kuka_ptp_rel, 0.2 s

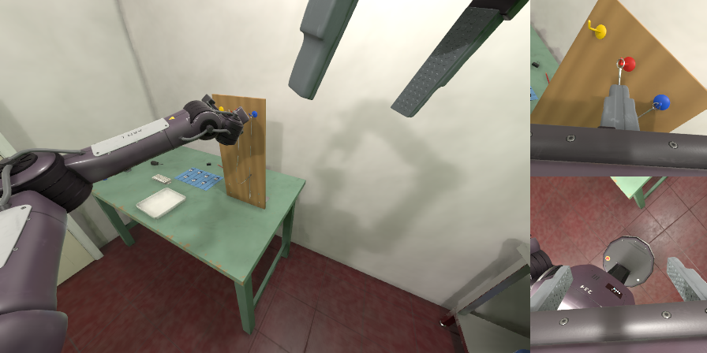R joints 170 20 -131 80 84 101 92, 307 -19 659, 8 31 -95, 61 -77 -20, 110. L joints 107 47 -92 88 -40 -54 -27, 757 295 499, 94 33 -13, 35 -77 54, 0. Torso joints 746. Camera 142 23 677, 81 20 -55, 24 -97 0

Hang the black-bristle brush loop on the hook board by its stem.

; hold
